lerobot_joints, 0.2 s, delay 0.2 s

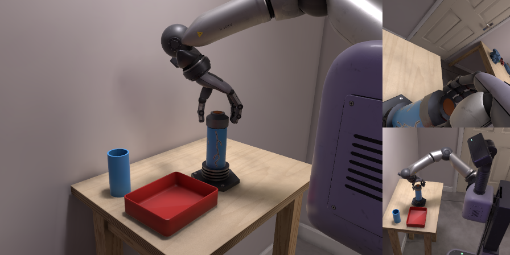R joints 125 17 43 81 122 102 -17, 488 -144 164, -1 1 -100, -52 -85 0, 62, tips 13 2 104, 17 76 106, 4 77 106, -10 77 102. Torso joints 784. Base. Camera -56 356 380, 75 -58 -31, -61 -79 1
{"j1.pos": 125.3, "j2.pos": 16.7, "j3.pos": 43.2, "j4.pos": 81.2, "j5.pos": 122.0, "j6.pos": 102.4, "j7.pos": -16.8, "grip.pos": 77, "thumb_x.pos": 12.9, "thumb_y.pos": 2.0, "thumb_z.pos": 104.4, "index_x.pos": 17.5, "index_y.pos": 76.4, "index_z.pos": 105.5, "middle_x.pos": 3.6, "middle_y.pos": 76.6, "middle_z.pos": 105.7, "ring_x.pos": -10.2, "ring_y.pos": 76.8, "ring_z.pos": 102.0, "t1.pos": 784.2, "forward.pos": 0.0, "left.pos": 0.0, "turn_left.pos": 0.0}

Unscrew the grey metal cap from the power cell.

{"j1.pos": 120.4, "j2.pos": 18.7, "j3.pos": 37.7, "j4.pos": 64.1, "j5.pos": 152.0, "j6.pos": 105.3, "j7.pos": 25.0, "grip.pos": 77, "thumb_x.pos": 12.9, "thumb_y.pos": 2.3, "thumb_z.pos": 104.5, "index_x.pos": 17.5, "index_y.pos": 76.2, "index_z.pos": 105.5, "middle_x.pos": 3.6, "middle_y.pos": 76.4, "middle_z.pos": 105.7, "ring_x.pos": -10.3, "ring_y.pos": 76.9, "ring_z.pos": 102.0, "t1.pos": 784.4, "forward.pos": -0.2, "left.pos": -0.1, "turn_left.pos": 0.0}
